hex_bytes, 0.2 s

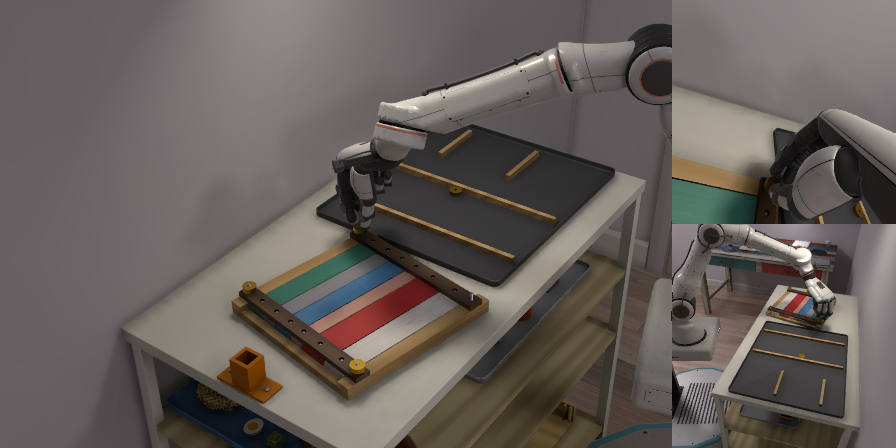R 3 1054 1608, 0 100 2, -40 -2 92, 8, tips 21 52 177, 34 81 178, 9 81 177, -14 57 94, -30 56 85. Base. Camera 1132, -2 55 83, 100 4 0

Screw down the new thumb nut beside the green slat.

7F57FB80A80A81548EF1A800800800800800800800800800800800800800800800800800800
